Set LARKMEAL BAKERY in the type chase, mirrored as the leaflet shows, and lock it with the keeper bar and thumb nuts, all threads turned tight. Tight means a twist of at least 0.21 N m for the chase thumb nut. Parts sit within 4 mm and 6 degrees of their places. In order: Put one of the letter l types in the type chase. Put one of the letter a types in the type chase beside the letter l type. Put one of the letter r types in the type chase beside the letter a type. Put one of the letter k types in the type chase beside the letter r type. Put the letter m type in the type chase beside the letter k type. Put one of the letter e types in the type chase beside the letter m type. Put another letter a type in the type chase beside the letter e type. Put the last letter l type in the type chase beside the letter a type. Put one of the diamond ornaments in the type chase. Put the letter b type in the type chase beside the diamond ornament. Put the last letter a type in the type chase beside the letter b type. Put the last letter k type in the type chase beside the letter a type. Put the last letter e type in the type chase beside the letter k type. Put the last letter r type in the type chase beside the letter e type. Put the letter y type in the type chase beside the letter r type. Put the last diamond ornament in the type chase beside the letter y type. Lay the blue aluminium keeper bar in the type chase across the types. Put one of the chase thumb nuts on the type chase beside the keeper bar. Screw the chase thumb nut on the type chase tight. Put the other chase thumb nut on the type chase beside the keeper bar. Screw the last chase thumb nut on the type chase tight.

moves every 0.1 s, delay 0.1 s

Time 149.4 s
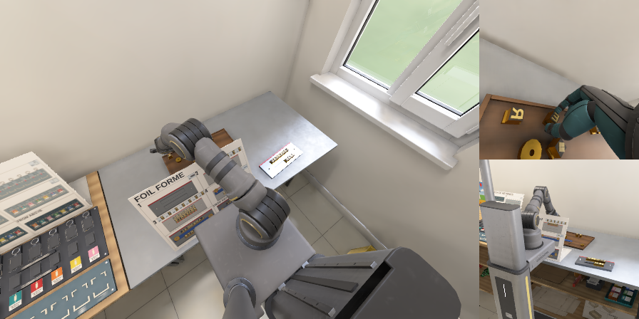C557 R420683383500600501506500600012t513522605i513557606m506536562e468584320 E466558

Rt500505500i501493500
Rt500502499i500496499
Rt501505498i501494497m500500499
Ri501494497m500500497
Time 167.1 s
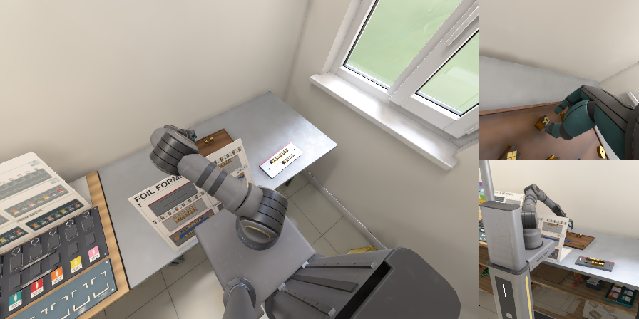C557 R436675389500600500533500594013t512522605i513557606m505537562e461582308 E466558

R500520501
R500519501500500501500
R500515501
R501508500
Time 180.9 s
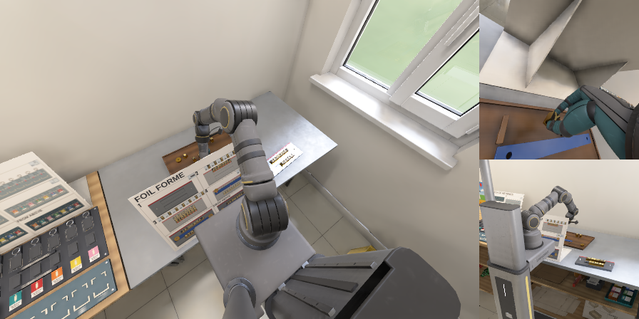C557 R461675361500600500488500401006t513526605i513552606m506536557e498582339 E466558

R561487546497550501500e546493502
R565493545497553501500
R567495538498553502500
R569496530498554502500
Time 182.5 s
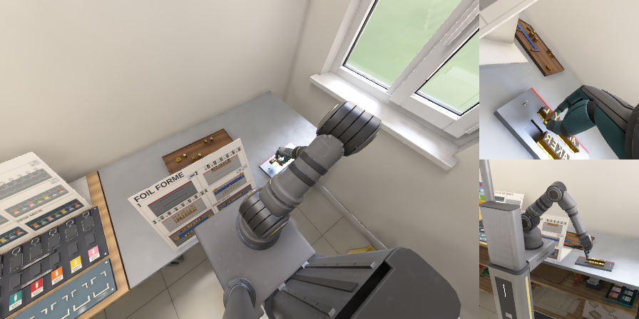C557 R548674361491599510433487573006t513526605i513552606m506536557e551562310 E466558

hold
R500500500
R500499501500500500500
hold
R499503501501500501500
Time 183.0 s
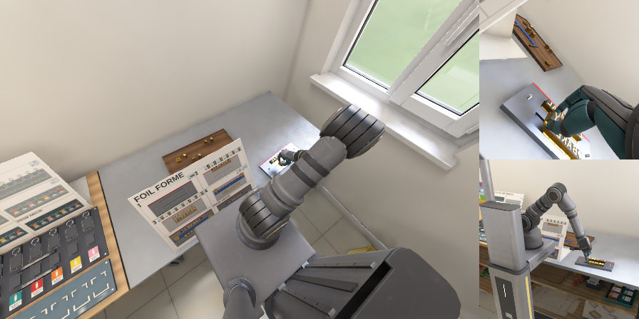C557 R550676360492599510436487575006t513526605i513552606m506536557e553563309 E466558

R498510501502500502500
R499514502503500502500
R500515503
R501511502
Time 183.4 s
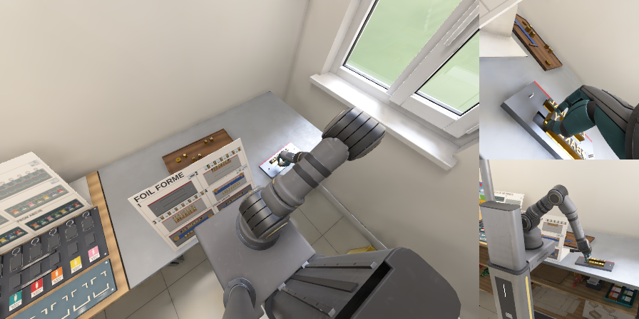C557 R550679360490599512436484575006t513526605i513552606m506536557e556565309 E466558

R501507501
hold
R501501499
R500501499498500498500
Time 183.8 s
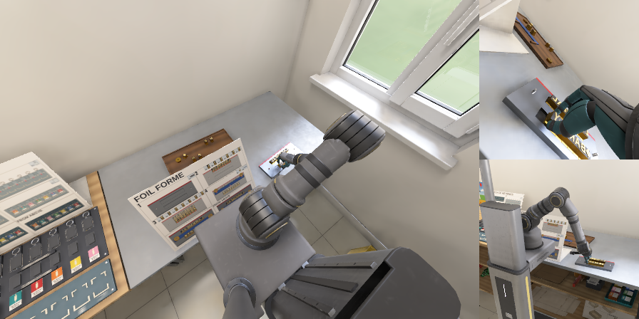C557 R550682361490599513436483575006t513526605i513552606m506536557e558568310 E466558

R499502501494500495500
R498503503491500493500
R498503505491500493500
R499503504493500495500
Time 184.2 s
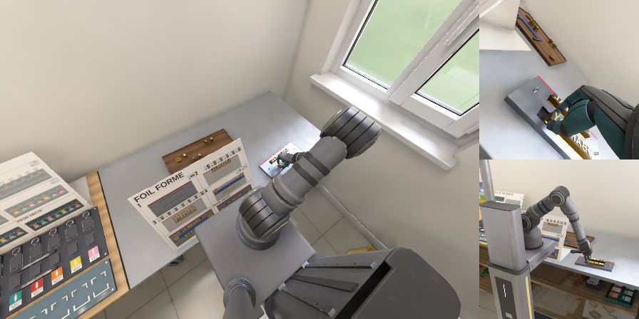C557 R550683361495600507435492576005t513527605i513552606m506536557e556567311 E466558

R500502503
R500502502
R500501501500500499500
hold
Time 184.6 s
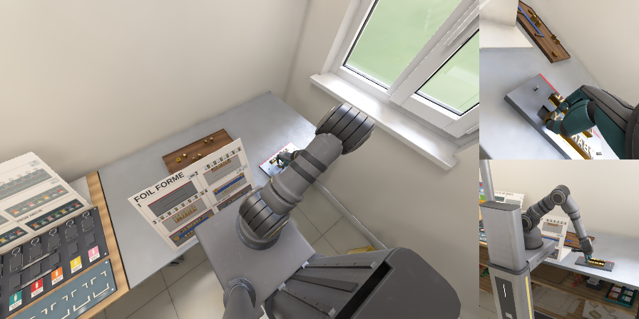C557 R550683361498600502435497576005t513526605i513552606m506536557e554567314 E466558

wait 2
Rt500502499i500497499
R500499501t500501500i500499500
Rt500499500i500501500
R500497501t500498500i500502500
R499490500t500498500i500502500
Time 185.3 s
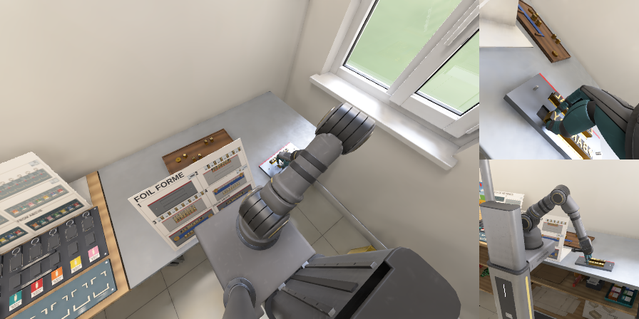C557 R550683361499600502435497576007t513525605i513553606m506536557e553566313 E466558

R497479501t500497500i500503500
R488461505t500496500i500504500m500500502
R477446511t500497500m500499503
R465436517i500502499m500500504
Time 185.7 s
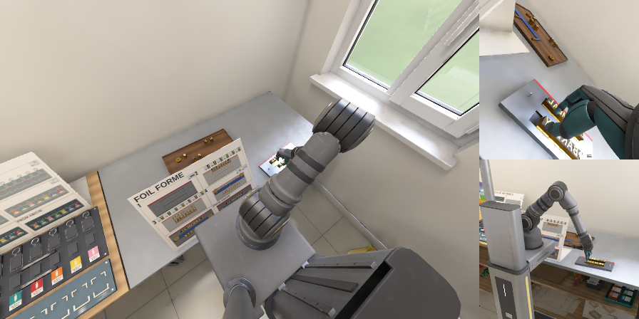C557 R548675362499600502435497576012t513522605i513557606m506536558e550562312 E466558

R457434520m500500502
R453435522t499500500i499500500m499501502
R452436522
R451436522500501501500
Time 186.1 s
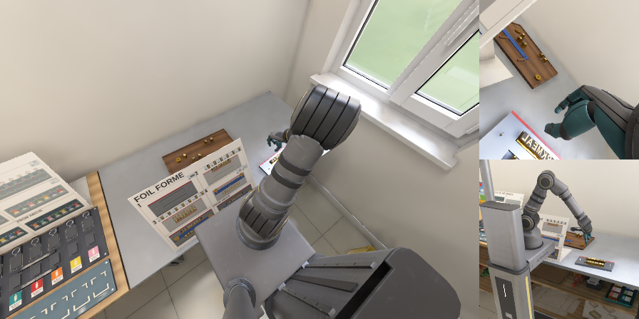C557 R535653369499600502435498576014t513521605i513558606m505536561e533549304 E466558

R451436522500502501500m500500501
R450437522500503501500
R448438522500504500500
R447440522500505500500
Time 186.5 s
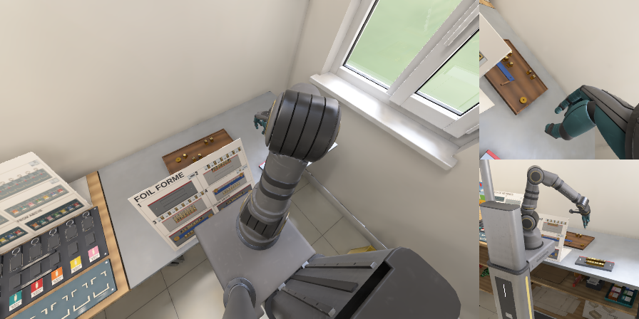C557 R518631376499600502437498578014t512521605i512558606m505536562e520544294 E466558

R445441522500506500500
R443443521500508501500
R440445521500510501500
R436451520500514501500
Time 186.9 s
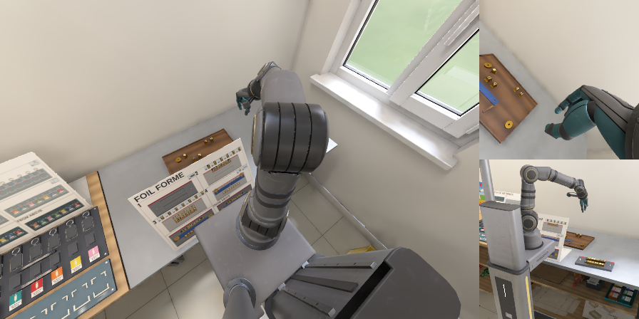C557 R500611383500600502443498582014t512521605i512558606m505536562e514543288 E466558

R433458519499519500500
R429474515499525500500
R427491511499531500500
R429515505501533501500
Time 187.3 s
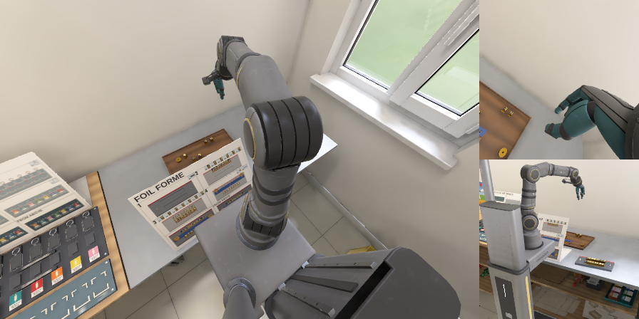C557 R477599388501600500462500593014t512521605i512558606m505536562e513543290 E466558

R434535500501532501500
R442553495501528501500
R449564491500524500500
R456569488501520500500e472520537
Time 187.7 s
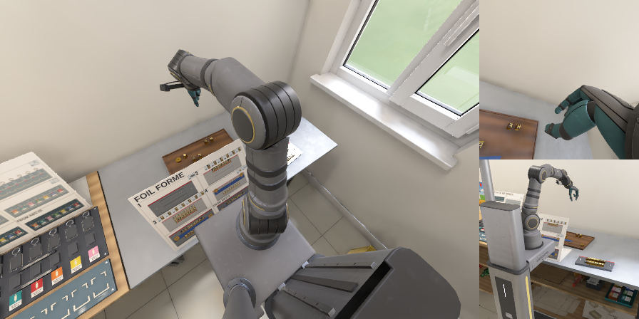C557 R455610388500600500497500600014t512521605i512558606m505536562e509546301 E466558

R460572486501518500500e469524535
R464573485501516501500
R466574485500515501500
R469575485500513501500
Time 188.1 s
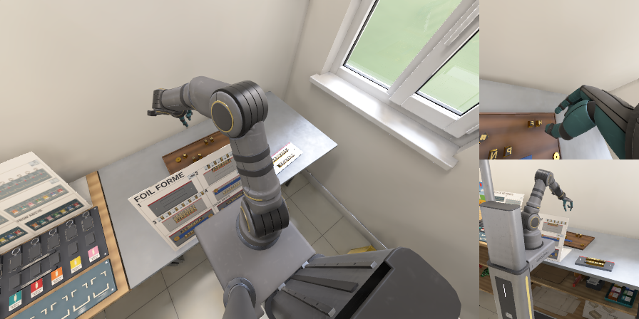C557 R441634383500600500518500598014t512521605i512558606m505536562e498553314 E466558

R471576484500512500500
R473575485500511500500
R475573485500510500500e461547516
R481560488500508501500e470541512
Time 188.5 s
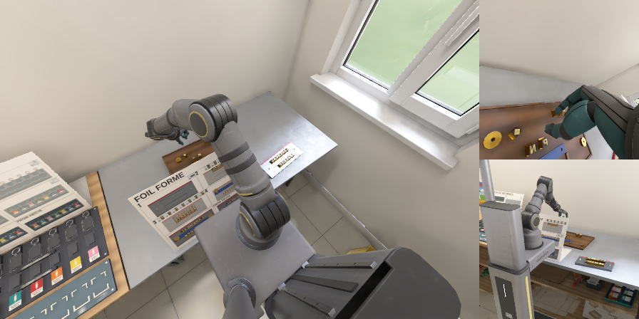C557 R431660378501600500532500595014t512521605i512558606m505536562e484566321 E466558

R488545492
R495525497501502501500
hold
R500503500
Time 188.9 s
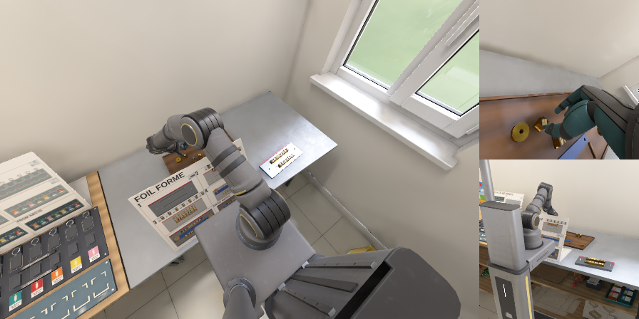C557 R427675375500600500537500593014t512521605i512558606m505536562e476578325 E466558

R501500500
hold
hold
R501502500
R501507500
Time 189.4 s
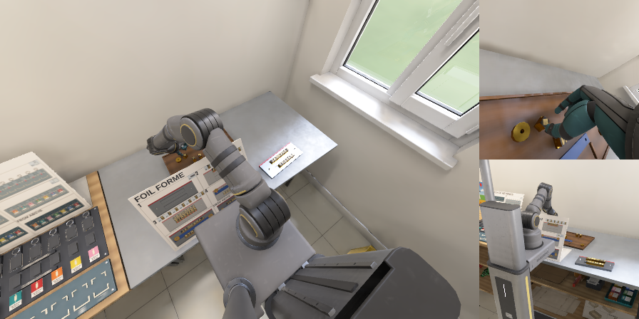C557 R427675375500600500537500593014t512521605i512558606m505536562e475579324 E466558

R501514500499501500500
R500519500
R500519500
R500515500
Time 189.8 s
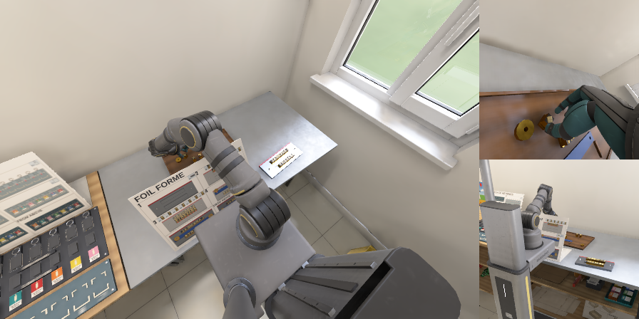C557 R427680375500600499538500593014t512521605i512558606m505536562e474581325 E466558

R501509500
hold
hold
hold
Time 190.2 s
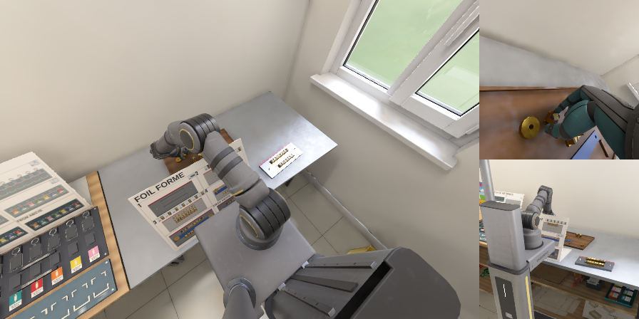C557 R427683375500600499538500593014t512521605i512558606m505536562e473584325 E466558

Rt500504500i500495500
Rt501506500i501492500
Rt500506500
Rt500506499i501492499
Rt500503499i500495499
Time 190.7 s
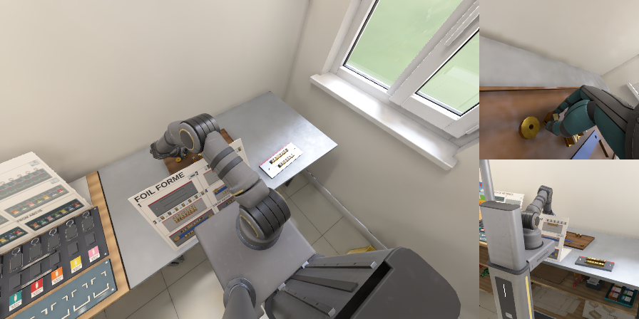C557 R427683375500600500538500593007t513525605i513552606m505536562e473584325 E466558

Rt501506498i501493498m500500498
Rm500500497
hold
R500497500m500500497
R500489500
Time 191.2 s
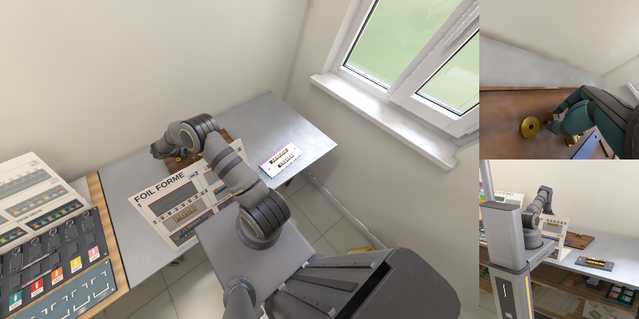C557 R427683375500600500538500593006t513525605i513551606m505537560e473584325 E466558

R503479501500501500500
R518470509500509500500t500505499m500500498
R538468518499520501500
R558473528498531501500e527484511
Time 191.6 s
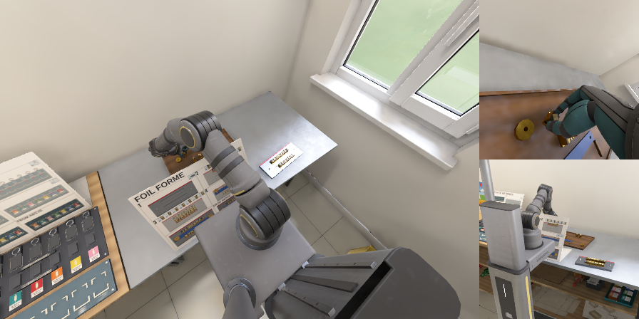C557 R428678375500600500540500592006t513525605i513551606m505537558e475580325 E466558

R571483532497538502500e530490515
R579490531497541502500e531495517
R582493528498543502500e531496515
R585495520498543502500e532495514
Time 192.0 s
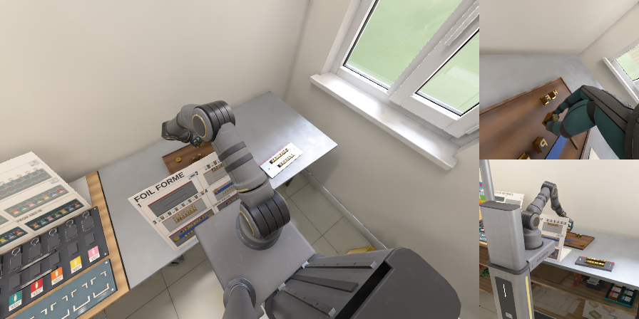C557 R449671385497600498572504569006t513525605i513551606m505537557e484575329 E466558

R586496513499543502500e532494511
R586498502499543502500e534490507
R585500492499542502500
R583501480499541503500
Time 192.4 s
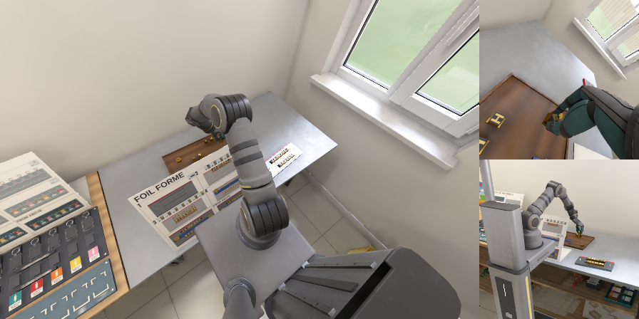C557 R478669390493600499596507526006t513525605i513551606m505537557e495573333 E466558

R582502472500539503500
R579503465500537502500
R577504461500535502500e534482490
R575505457500534502500e534484489
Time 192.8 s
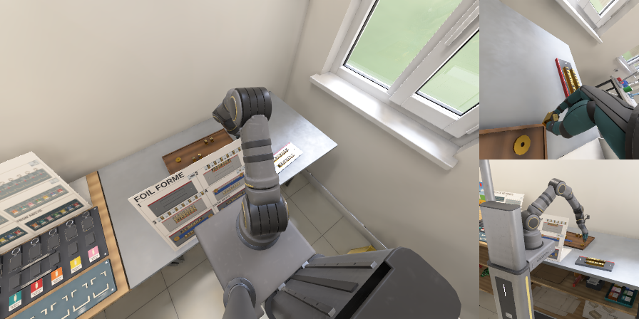C557 R505670383490599503597511479006t513525605i513551606m505537557e506567332 E466558

R574505455501534502500e534485487
R572505454501533502500e531488487
R568506455501531501500e529491488
R554509463500524501500
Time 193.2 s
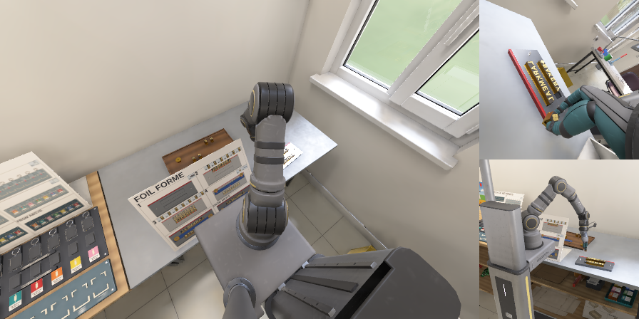C557 R531672368489599508581514443006t513525605i513551606m505537557e518562327 E466558

R537513473500517501500
R520511486
R508507494500504500500
R502502499
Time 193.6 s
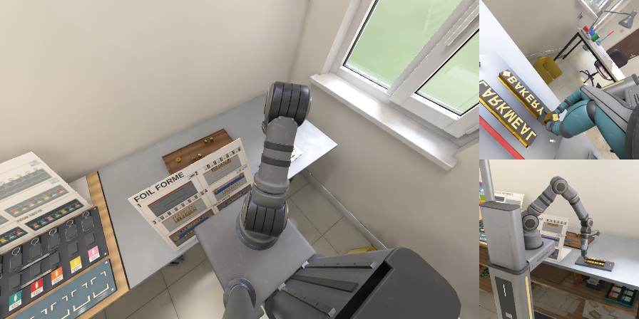C557 R546676358490599511565515426006t513525605i513551606m505537557e524561326 E466558

hold
Rt501506498
hold
hold
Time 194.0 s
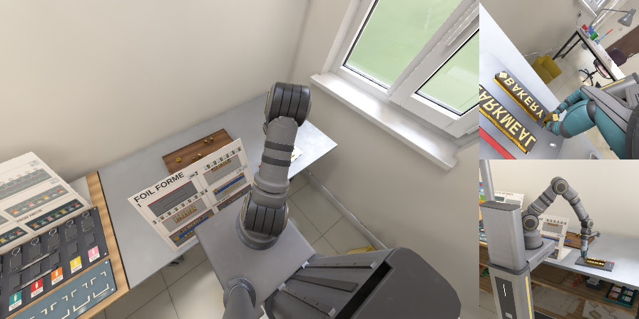C557 R546676357490599511565515425006t513525605i513551606m505537557e525562326 E466558

hold
R499499501
hold
hold
R500506501498501499500
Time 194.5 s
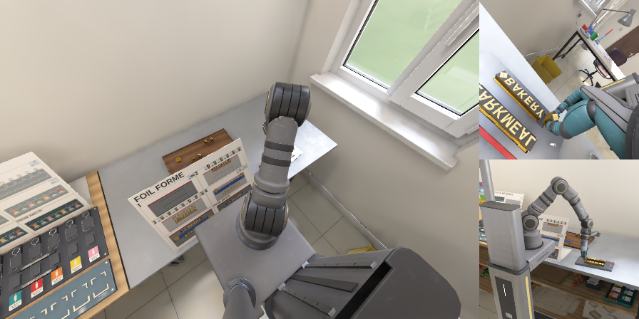C557 R546676358490599511565515425006t513525604i513551606m505537557e524562326 E466558

R500511500497502498500
R501515501497502498500
R501513501498501498500
R501509501
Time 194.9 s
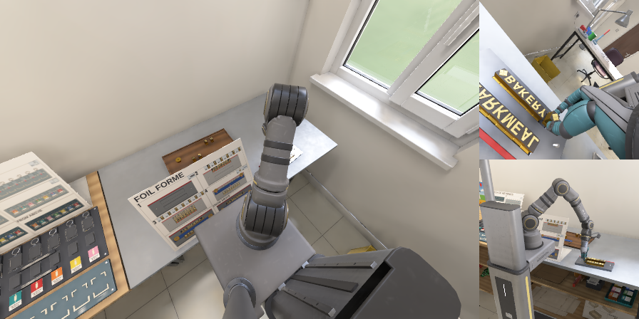C557 R546679358492599509564512424006t513525604i513551606m505537557e524564329 E466558

R501505500
R501502499
hold
R500501500496500497500
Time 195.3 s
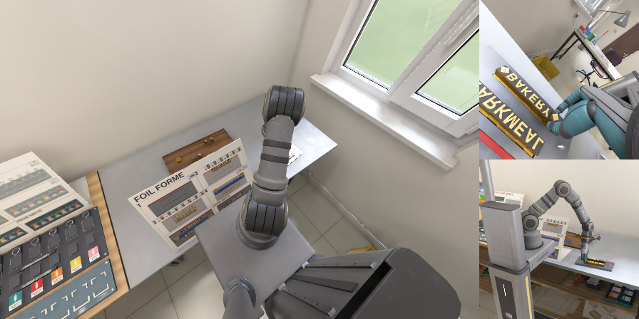C557 R547682358493599508564511424006t513525604i513551606m505537557e524566331 E466558

R499502502493500494500
R498503504491500492500
R499503505492500493500
R500503504
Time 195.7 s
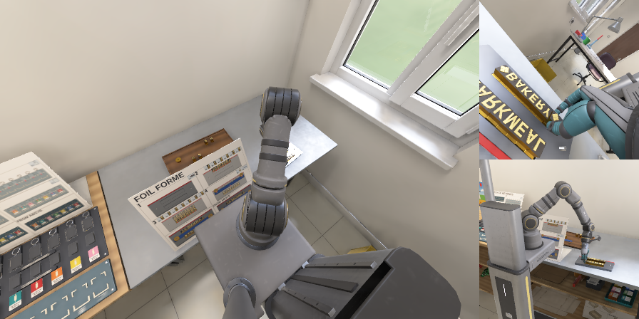C557 R547682358498600502564503423006t513525604i513551606m505537557e522569333 E466558

hold
hold
R500501501t502505499
hold
hold
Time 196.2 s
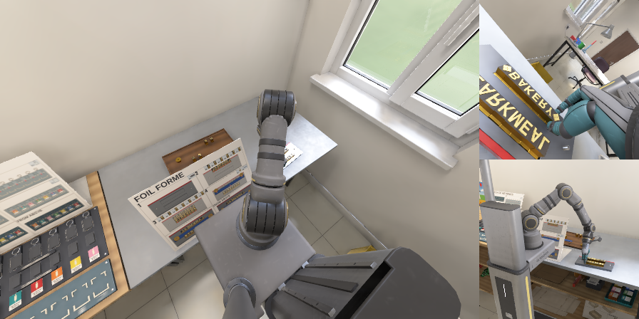C557 R547683358502600498564497423006t512526604i513551606m505537557e521572335 E466558

Rt501503500i500497499
R500499501t499500500i500499500
R500498501t500499500i500501500
R500496501t500498500i500502500
R499489501t500497500i500502500
R495479504t500497500i500503500
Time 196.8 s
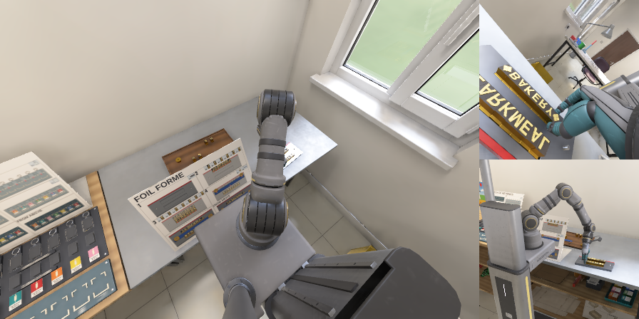C557 R547683358502600498564497423008t512524604i513553606m505537557e521572335 E466558

R478467514500501500500i500503500e495485489
R459460525500502500500t500500499
R440460533500503501500t501500500i500503499m500500502
R430465534501503501500i500502499m500501503
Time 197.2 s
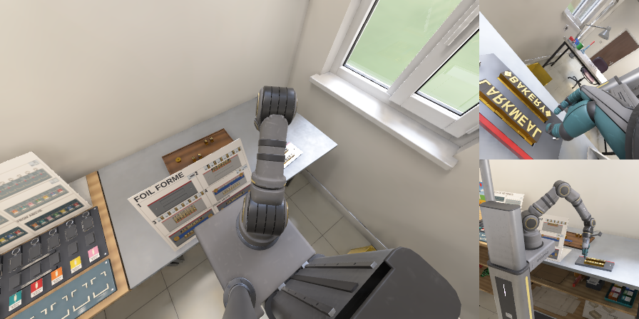C557 R541674362502600498563498422012t512522604i513556606m505537557e519567332 E466558

R422474531501504501500i500501499m500501503
R418483528m500500502
R415492524500503501500m500500502
R414498521500503501500
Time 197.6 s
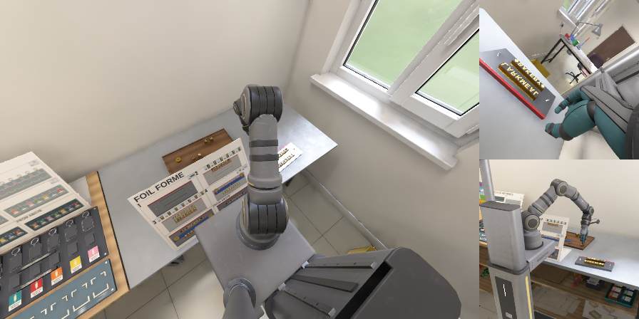C557 R517664373501600499560499420013t513522604i513558605m505537560e510568333 E466558

R415504516m500500502e452532509
R418508513501502501500e448536505
R432509509e453533501
R450508506e467528500
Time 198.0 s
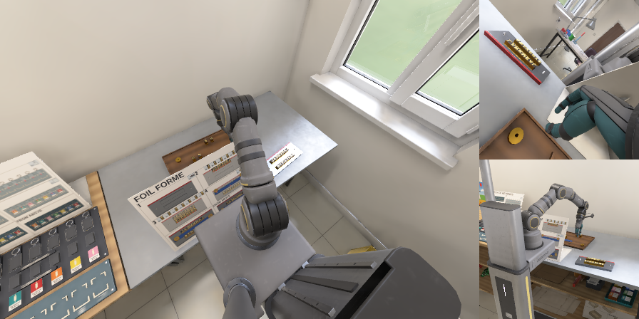C557 R488664379501600499558499418013t513522604i513558605m505537562e496578336 E466558

R473505504
hold
hold
R500499500
